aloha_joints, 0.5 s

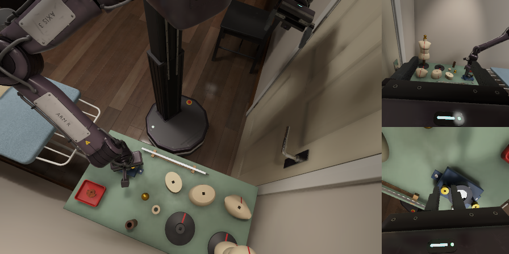R joints -18 71 -27 91 -44 -18 -72, 258 -456 65, 0 0 -100, -41 -91 0, 23. L joints -38 29 38 140 -65 31 -136, 326 149 483, 40 -91 -7, -91 -41 10, 110. Torso joints 931. Base. Camera 500 -417 886, -26 31 -92, 63 77 8
[-0.664, 0.502, 0.668, 2.450, -1.130, 0.533, -2.365, 1.00, -0.319, 1.243, -0.472, 1.586, -0.766, -0.319, -1.248, 0.21, 0.931, 0.000, 0.000, 0.000]

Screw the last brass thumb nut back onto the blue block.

[-0.664, 0.501, 0.668, 2.450, -1.130, 0.533, -2.365, 1.00, -0.271, 1.273, -0.554, 1.596, -0.736, -0.307, -1.608, 0.08, 0.931, 0.000, 0.000, 0.000]
